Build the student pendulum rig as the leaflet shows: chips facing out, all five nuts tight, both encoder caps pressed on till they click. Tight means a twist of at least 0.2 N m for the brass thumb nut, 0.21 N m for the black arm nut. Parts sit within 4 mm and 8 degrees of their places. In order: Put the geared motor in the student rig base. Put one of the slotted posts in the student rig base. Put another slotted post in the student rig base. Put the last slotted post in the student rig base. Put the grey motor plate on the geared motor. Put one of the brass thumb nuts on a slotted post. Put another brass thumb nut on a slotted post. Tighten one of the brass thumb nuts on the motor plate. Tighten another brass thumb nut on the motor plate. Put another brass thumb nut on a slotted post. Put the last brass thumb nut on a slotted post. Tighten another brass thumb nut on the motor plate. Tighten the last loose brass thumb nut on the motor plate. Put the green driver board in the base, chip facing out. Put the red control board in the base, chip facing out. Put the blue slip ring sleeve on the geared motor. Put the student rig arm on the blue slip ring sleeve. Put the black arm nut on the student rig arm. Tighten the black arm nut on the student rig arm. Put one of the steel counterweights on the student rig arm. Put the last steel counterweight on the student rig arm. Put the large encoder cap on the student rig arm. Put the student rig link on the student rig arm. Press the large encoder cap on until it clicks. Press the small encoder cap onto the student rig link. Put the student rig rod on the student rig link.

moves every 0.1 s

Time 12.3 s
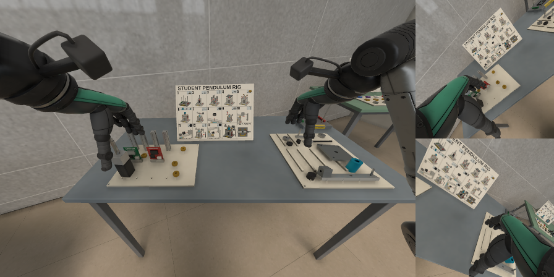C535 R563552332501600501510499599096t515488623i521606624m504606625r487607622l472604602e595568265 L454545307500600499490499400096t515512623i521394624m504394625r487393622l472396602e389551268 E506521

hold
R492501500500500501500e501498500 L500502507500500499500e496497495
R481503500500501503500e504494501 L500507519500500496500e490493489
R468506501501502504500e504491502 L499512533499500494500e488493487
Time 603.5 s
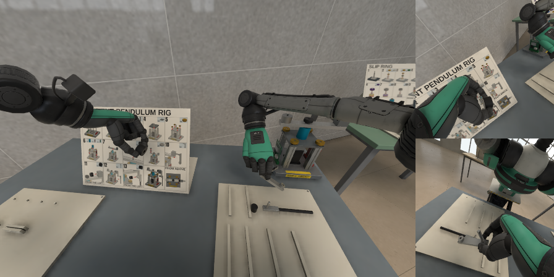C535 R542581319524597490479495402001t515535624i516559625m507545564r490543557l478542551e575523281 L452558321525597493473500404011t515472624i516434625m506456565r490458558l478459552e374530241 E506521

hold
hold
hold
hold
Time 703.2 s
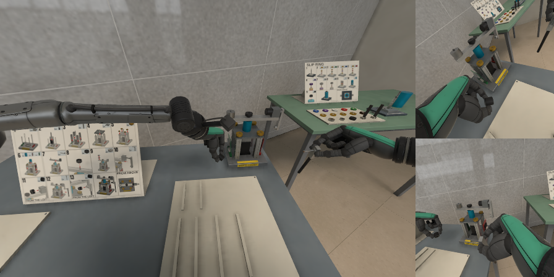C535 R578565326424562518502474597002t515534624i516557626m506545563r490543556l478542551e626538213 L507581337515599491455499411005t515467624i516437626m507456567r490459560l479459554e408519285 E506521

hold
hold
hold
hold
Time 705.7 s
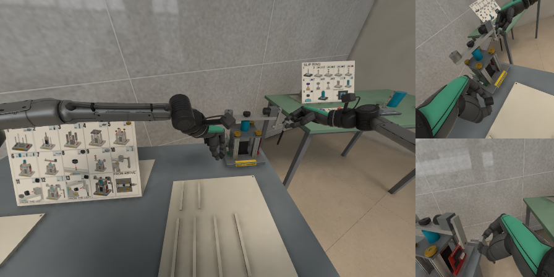C535 R583572378425564517501476597003t515534624i516557626m506545563r490543556l478542551e605548264 L507580337515598492454500411005t515467624i516437626m507456567r490459560l479459554e411519285 E506521

hold
R500500499498500501500
R499500499496500502500
R499500499495500502500
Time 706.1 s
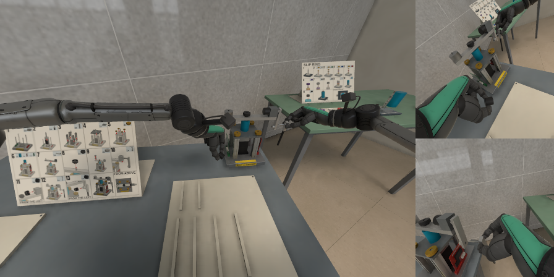C535 R583572377424563515502478598003t515534624i516557626m506545563r490543556l478542551e604547264 L507580337515598492454500411005t515467624i516437626m507456567r490459560l479459554e411519285 E506521

R500500498495500502500
R500500498495500502500
R500500498495500502500
R499500499496500502500
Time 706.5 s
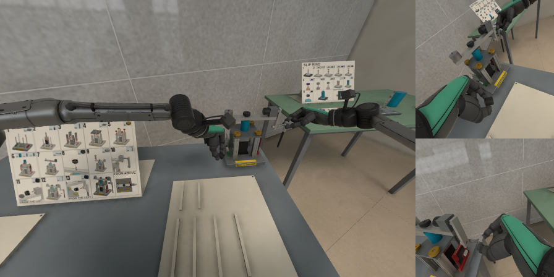C535 R582573376422562511502486599003t515534624i516557626m506545563r490543556l478542551e603546266 L507580337515598492454500411005t515467624i516437626m507456567r490459560l479459554e411519285 E506521

R499501499496500503500
R499501498495500503500
R500500498495500502500
R500500498495499502500
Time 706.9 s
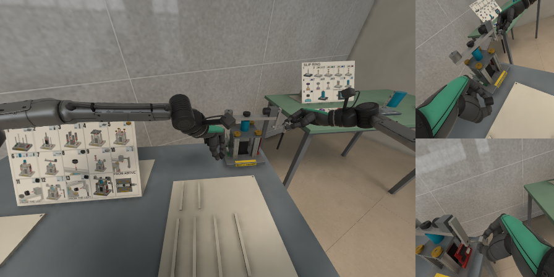C535 R582573376420559507503493600003t515534624i516557626m506545563r490543556l478542551e602546267 L507580337515598492454500411005t515467624i516437626m507456567r490459560l479459554e411519285 E506521

R499500498495499502500 Lt501496499m500500501r500500501
R497500499496500502500
R496500499497500501500
hold
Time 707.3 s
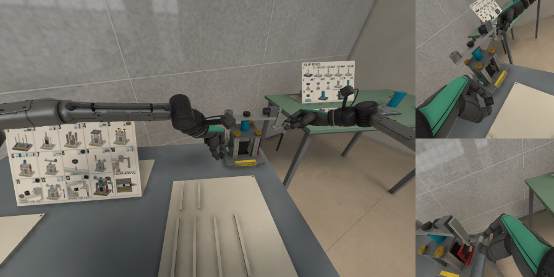C535 R581573375418557503502499600003t515534624i516557626m506545563r490543556l478542551e600545268 L507580337515598492454500411005t515467624i516437626m507456568r490459561l479459554e411519285 E506521

hold
hold
hold
R499500500
R498500499
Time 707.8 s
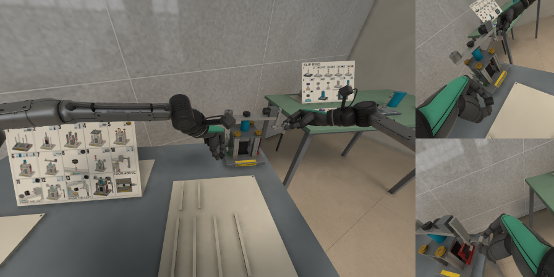C535 R581573375418558502502499600003t515534624i516557626m506545563r490543556l478542551e600545269 L507580337515598492454500411005t515467624i516437626m507456568r490459561l479459554e411519285 E506521

R497500499
R497500499
R498500500
R498500500
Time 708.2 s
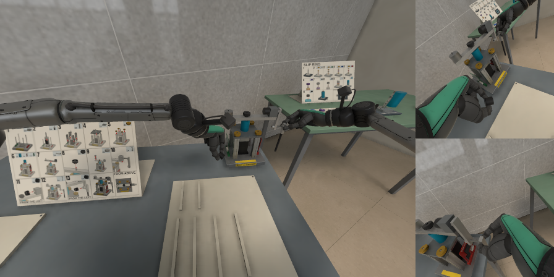C535 R580574375418558502502499600003t515534624i516557626m506545563r490543556l478542551e601546268 L507580337515598492454500411005t515467624i516437626m507456568r490459561l479459554e411519285 E506521

hold
R499499499
R499499499
hold
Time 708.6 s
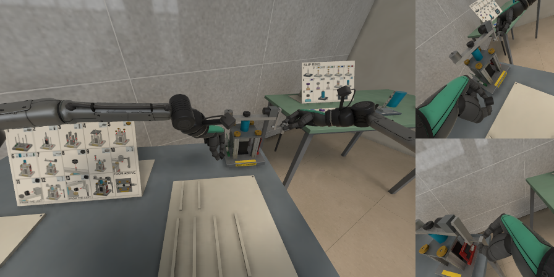C535 R579574375418558502502499600002t515534624i516557626m506545563r490543556l478542551e601546268 L507580337515598492454500411005t515467624i516437626m507456568r490459561l479459554e411519285 E506521

hold
hold
hold
R498499500
hold
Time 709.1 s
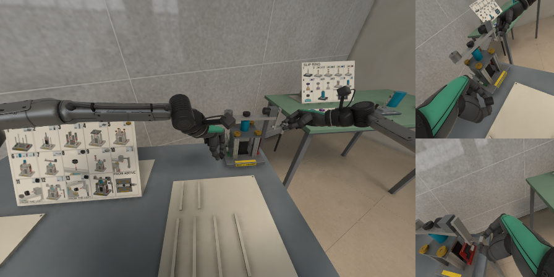C535 R579574375418558502502499600002t515534624i516557626m506545563r490543556l478542551e601546268 L507580337515598492454500411005t515467624i516437626m507456568r490459561l479459554e411519285 E506521

hold
R499499499
hold
hold
R500499500
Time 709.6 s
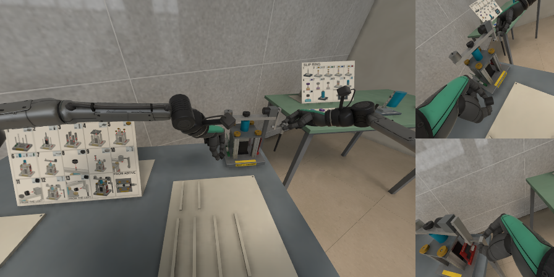C535 R579573375418558502502499600002t515534624i516557626m506545563r490543556l478542551e601546267 L507580337515598492454500411005t515467624i516437626m507456568r490459561l479459554e411519285 E506521

R501500500
R502500500
R502500499
R502499499
